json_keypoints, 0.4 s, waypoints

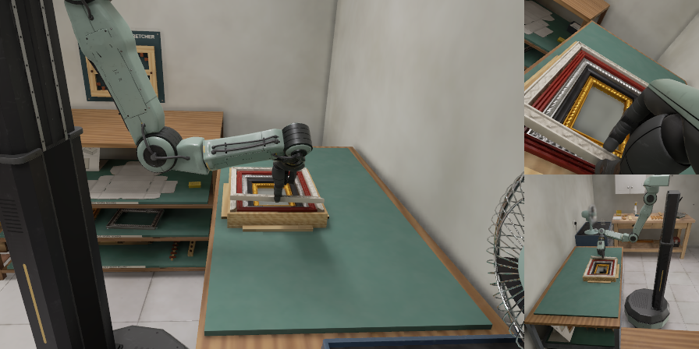R 506 175 113, -8 6 -99, -7 99 7, 3, tips 20 41 148, 22 72 150, 8 54 76, -14 52 67. Base. Camera 570 -830 614, -10 91 -40, 99 13 4
{"arm": {"points": [516.4, 167.9, 232.2, 507.2, 163.7, 112.1, 505.4, 186.9, 113.7], "thumb": [20.0, 40.7, 148.2], "index": [21.6, 72.0, 149.8], "middle": [8.5, 54.3, 75.7], "ring": [-14.2, 52.2, 67.0]}, "base": [0.0, 0.0, 0.000]}

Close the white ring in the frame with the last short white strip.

{"arm": {"points": [525.5, 144.9, 229.9, 515.8, 139.8, 110.0, 513.0, 159.6, 111.0], "thumb": [22.6, 56.8, 143.2], "index": [23.8, 57.3, 144.5], "middle": [8.4, 53.5, 76.2]}, "base": [-0.2, 0.0, 0.000]}
